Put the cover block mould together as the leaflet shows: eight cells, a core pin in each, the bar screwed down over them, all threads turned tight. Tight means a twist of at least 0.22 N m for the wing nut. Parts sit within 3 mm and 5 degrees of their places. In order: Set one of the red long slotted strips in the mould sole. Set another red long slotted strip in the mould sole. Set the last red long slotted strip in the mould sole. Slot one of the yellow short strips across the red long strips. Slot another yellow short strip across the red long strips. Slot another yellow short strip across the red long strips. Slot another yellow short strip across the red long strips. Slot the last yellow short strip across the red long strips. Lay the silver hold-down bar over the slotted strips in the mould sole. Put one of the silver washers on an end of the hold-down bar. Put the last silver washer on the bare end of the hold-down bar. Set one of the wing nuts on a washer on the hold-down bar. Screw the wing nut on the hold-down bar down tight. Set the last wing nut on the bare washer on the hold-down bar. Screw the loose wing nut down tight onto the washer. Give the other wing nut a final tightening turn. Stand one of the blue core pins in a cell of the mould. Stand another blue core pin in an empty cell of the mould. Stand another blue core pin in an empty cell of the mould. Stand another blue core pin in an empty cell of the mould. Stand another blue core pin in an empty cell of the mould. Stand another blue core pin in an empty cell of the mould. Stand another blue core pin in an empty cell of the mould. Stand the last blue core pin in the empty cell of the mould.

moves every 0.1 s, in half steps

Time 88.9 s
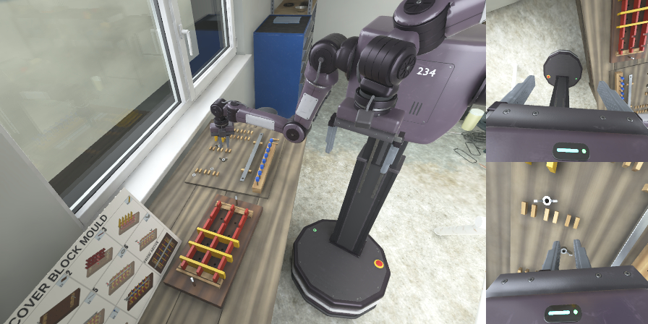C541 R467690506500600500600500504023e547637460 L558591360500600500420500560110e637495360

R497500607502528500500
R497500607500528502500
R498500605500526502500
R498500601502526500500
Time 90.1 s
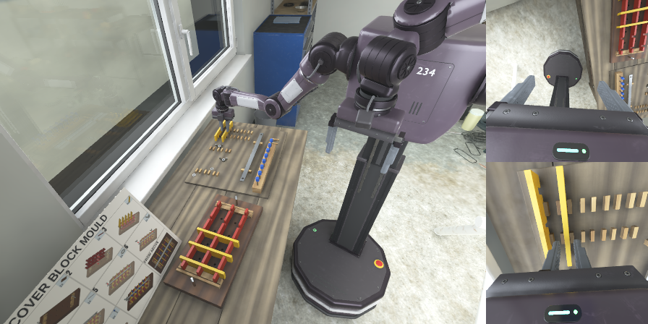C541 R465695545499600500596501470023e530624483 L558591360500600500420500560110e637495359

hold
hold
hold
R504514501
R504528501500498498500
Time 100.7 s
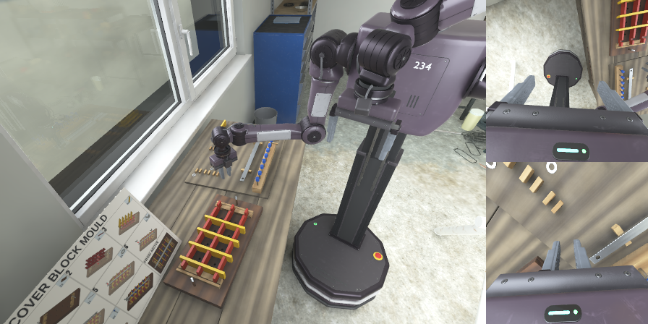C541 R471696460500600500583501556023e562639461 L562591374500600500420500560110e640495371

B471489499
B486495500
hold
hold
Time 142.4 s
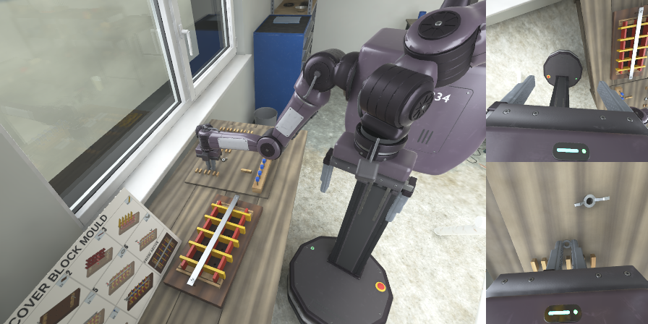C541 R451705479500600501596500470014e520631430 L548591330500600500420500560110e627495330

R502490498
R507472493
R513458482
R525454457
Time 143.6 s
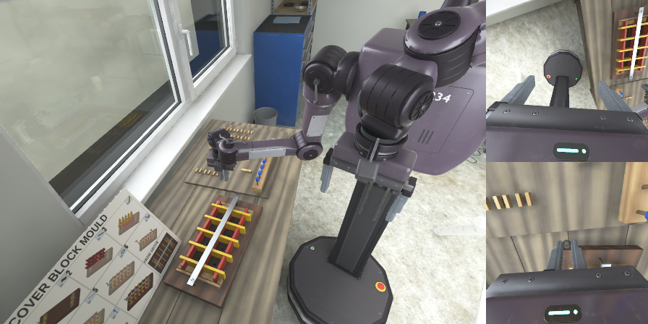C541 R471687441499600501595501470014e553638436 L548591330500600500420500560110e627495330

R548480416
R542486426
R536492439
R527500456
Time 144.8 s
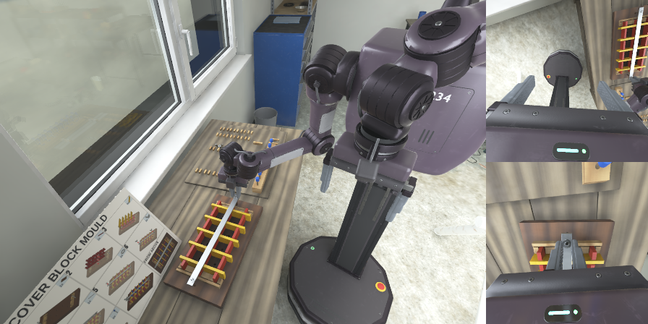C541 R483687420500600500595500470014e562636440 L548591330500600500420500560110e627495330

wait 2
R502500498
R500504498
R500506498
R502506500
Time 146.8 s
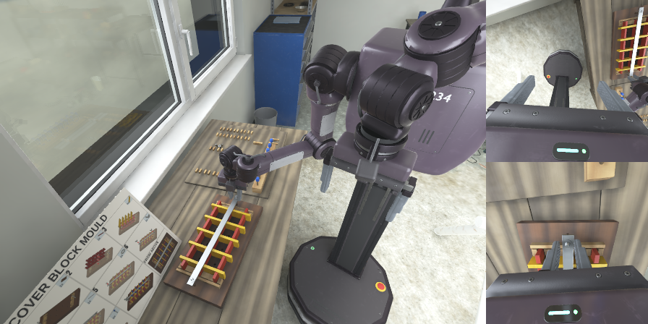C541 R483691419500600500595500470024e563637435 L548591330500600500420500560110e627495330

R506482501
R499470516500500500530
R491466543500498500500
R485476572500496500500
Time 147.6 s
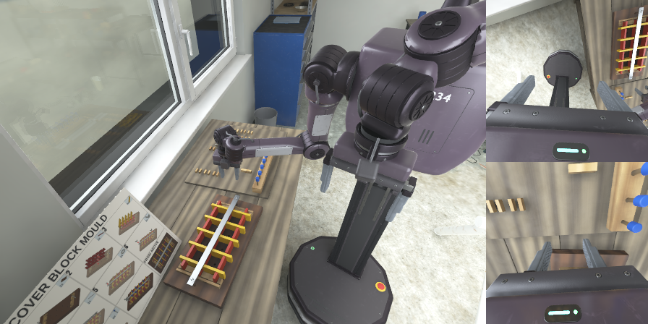C541 R476687448500600499597499475054e558638435 L548591330500600500420500560110e627495330

R477514608502494500500
R477514608500494500500
R477514606500496502500
R475514605502496502500
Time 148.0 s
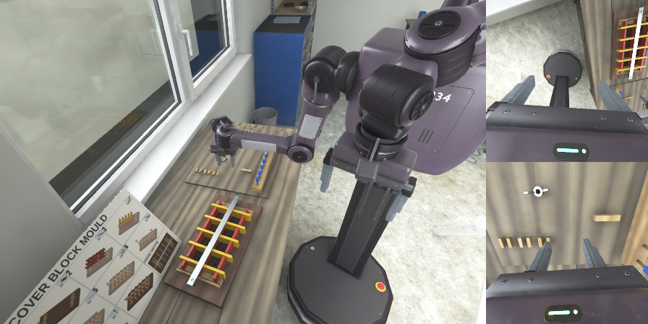C541 R470691472500600499598500478054e546638432 L548591330500600500420500560110e627495330

R476514602502494500500
R480514590
R485514572502496500500
R490514551
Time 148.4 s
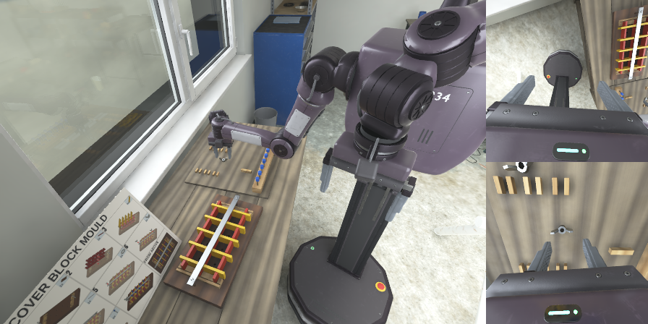C541 R466695489501600499598499482054e532635435 L548591330500600500420500560110e627495330

R493512531
R498508516
R501506508
R501504504
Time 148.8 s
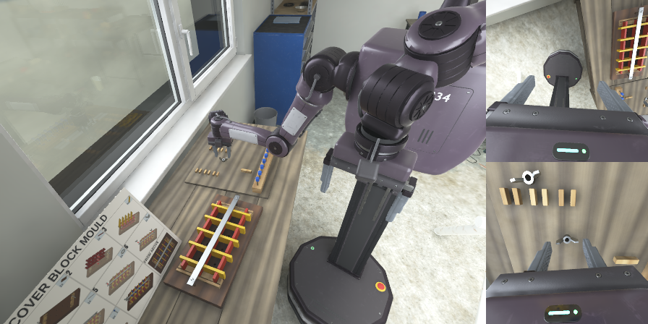C541 R465697493501600499598499482054e529633435 L549591330500600500420500560110e627495330

R502502500
R502500500
hold
hold
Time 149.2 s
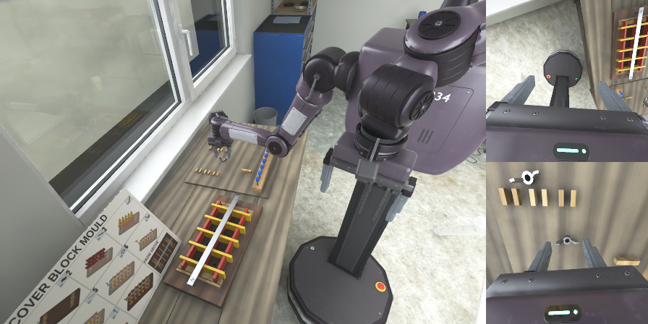C541 R465698493501600500598499482054e528633435 L548591330500600500420500560110e627495330

R502510500502502502500
R504522501502504502500
R504520499
R502510500
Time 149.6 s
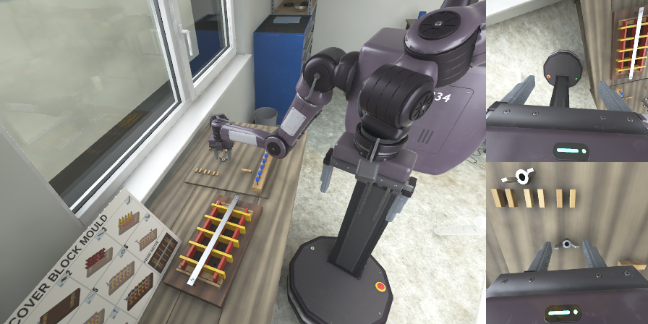C541 R465702493500600500598500480054e527633434 L548591330500600500420500560110e627495330

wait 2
R502498500500500500460
R504498501500500500460
R504498501500500500460
R502498500
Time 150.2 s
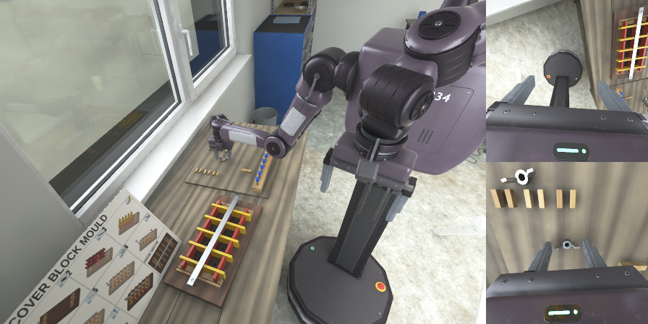C541 R465702493500600500598500480051e527633434 L548591330500600500420500560110e627495330

R502498500500500500460
R502498500500500502490
R502498500500500502490
R502494498500500500490
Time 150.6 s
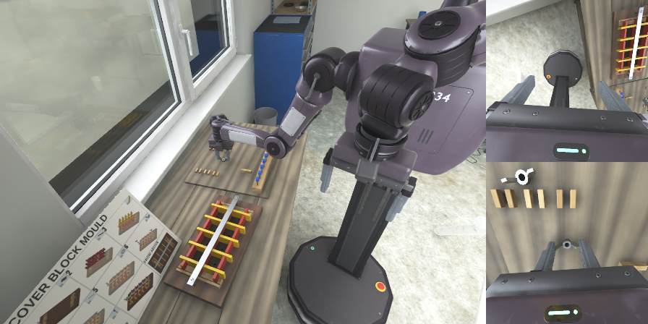C541 R465702493499600500598501480041e527633433 L548591330500600500420500560110e627495330

R502488498
R503470494500498500500
R501454482500494500500
R499450453500486500500
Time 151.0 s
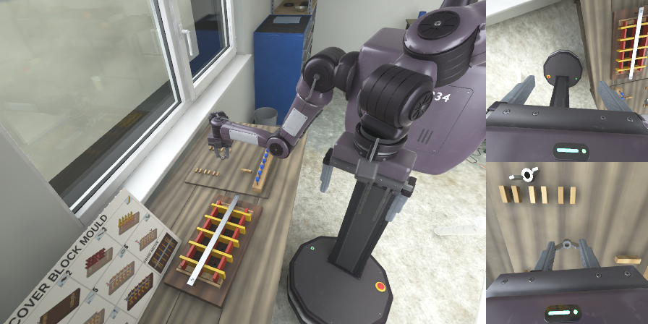C541 R465696491499600501598501482041e530634434 L548591330500600500420500560110e627495330

R496456424500478500500
R494472406500472500500
R494486398498468500500
R492492396498468500500
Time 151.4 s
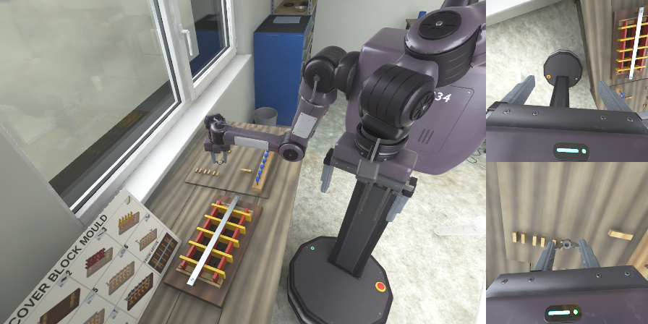C541 R463689471499600501600501503041e540637432 L549591330500600500420500560110e627495330

R492492397500468500500
R494492396500468500500
R492492396498468500500
R492492397498468500500
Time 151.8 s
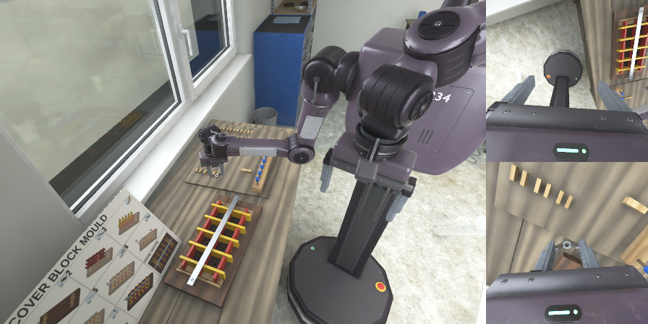C541 R461688448500600501596500527041e545638430 L548591330500600500420500560110e627495330

R492490397500468500500
R494490396500468500500
R492492397498468500500
R492492397498468502500
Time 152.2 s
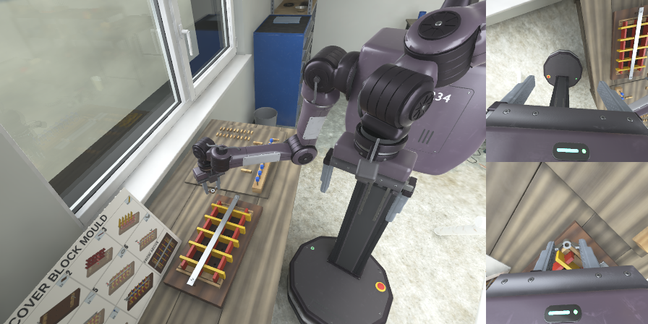C541 R459687425500600501587500550041e545638429 L548591330500600500420500560110e627495330

R492490396500468502500
R492490396500468500500
R492490397498468500500
R492492397498468500500
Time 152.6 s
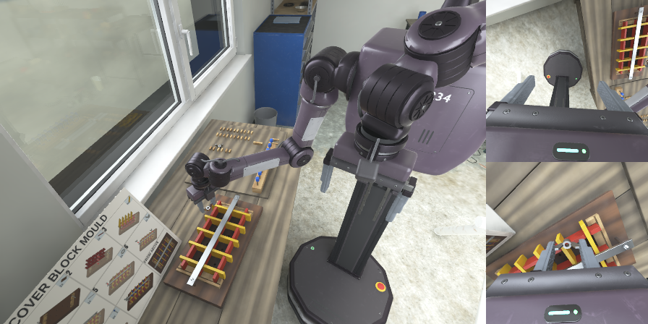C541 R457685402500600501572500570041e540638425 L548591330500600500420500560110e627495330

R492490396500468500500
R494490398500468500500
R494490398498468500500
R492490396498468500500
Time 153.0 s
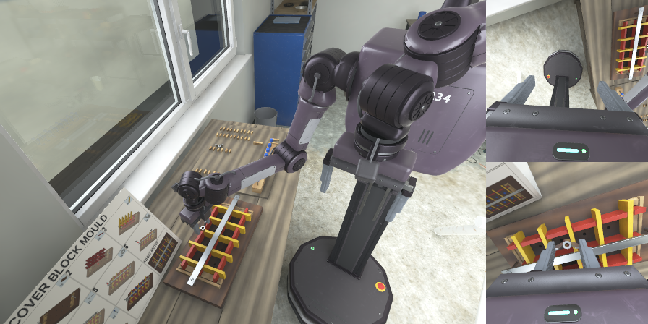C541 R455684379500600501552499585041e533636417 L548591330500600500420500560110e627495330

R492490396500468502500
R494490398500468502500
R493492400498468500500
R494494408498472500500
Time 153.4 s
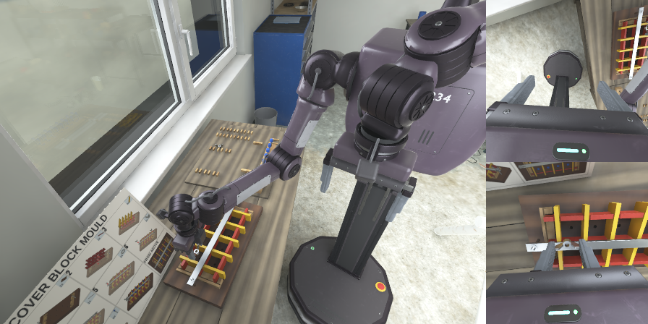C541 R452682356500600501530499595041e526632405 L548591330500600500420500560110e627495330

R494496420500476502500
R497500441500482502500
R500502460498486500500
R502504476498492500500
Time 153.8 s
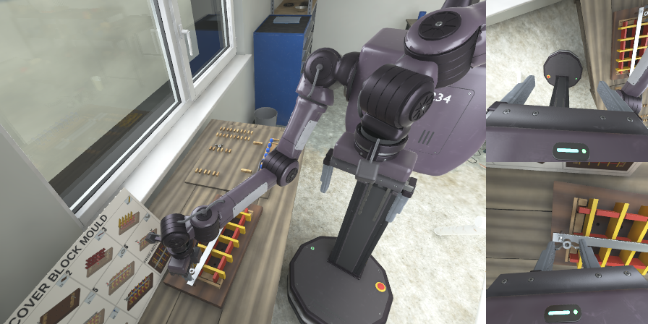C541 R451683341500600501515499599041e523628396 L548591330500600500420500560110e627495330

R502506486500496500500
R501506492500498500500
R503504496
R502502500
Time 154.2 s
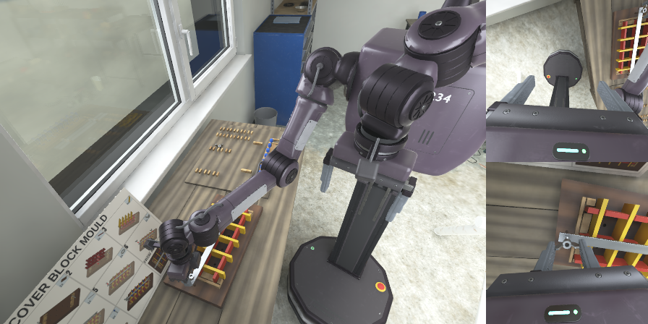C541 R451684339500600500513500599041e522626394 L548591330500600500420500560110e627495330

R502500502
hold
hold
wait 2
R504500501
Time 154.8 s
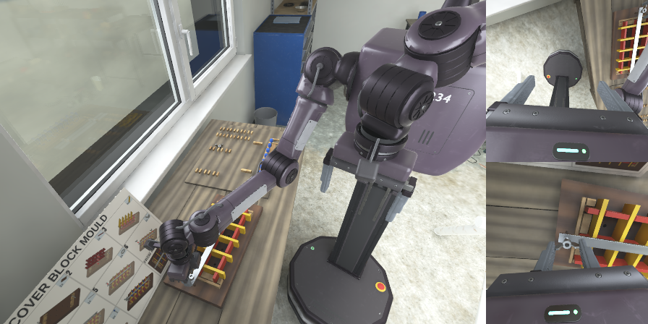C541 R451685339500600500513500599041e522626394 L548591330500600500420500560110e627495330

hold
R504502501
R502504500
R502506500
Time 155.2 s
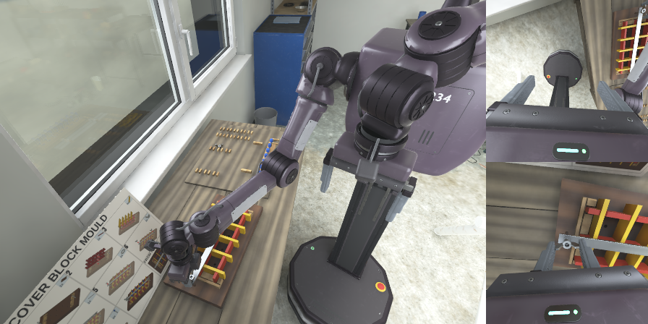C541 R451686339500600500513500599041e522626393 L548591330500600500420500560110e627495330

R502506500
hold
hold
hold
R504500501500540500500
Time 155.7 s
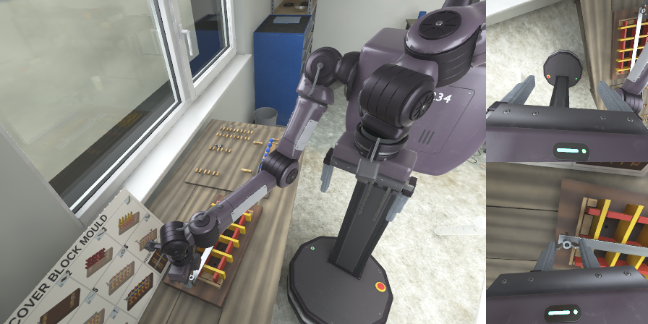C541 R451686339500600500513500599041e522626393 L549591330500600500420500560110e627495330

R504500501498580500500
R504500501500594500500
R504500501500596500500
R504500501498596502500
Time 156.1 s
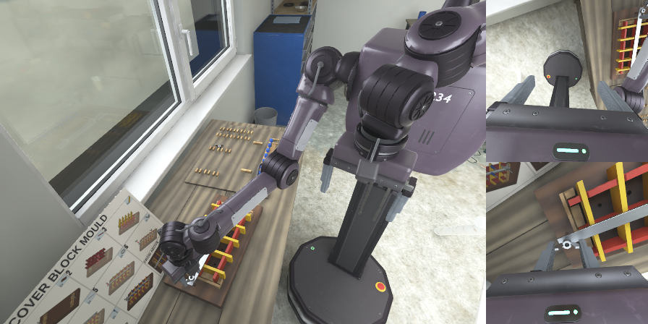C541 R451686339500600500571500571041e522624389 L549591330500600500420500560110e627495330

R502500500500596502500
R502500500500596500500
R502500500498596502500
R502500500500596502500
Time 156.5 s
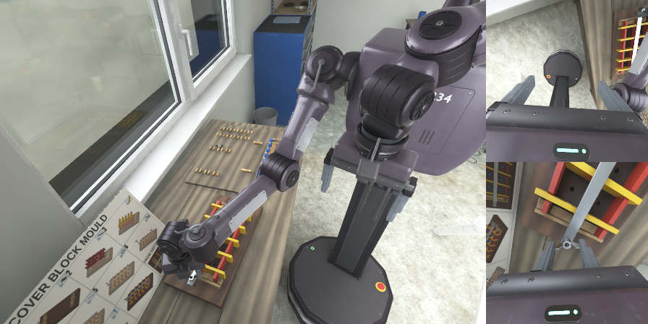C541 R451686339500600500600500506041e521620383 L549591330500600500420500560110e627495330

R502500500500596502500
R502500500500596502500
R502500500500596502500
R502500500500596502500
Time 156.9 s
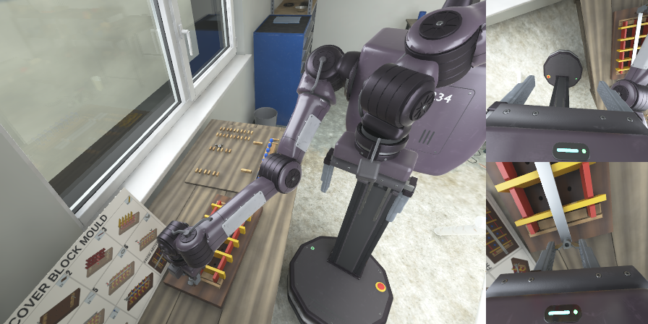C541 R451686339500600500579500438041e520614376 L549591330500600500420500560110e627495330

R502500500500588502500
R502500500500554502500
R502500500500520502500
hold
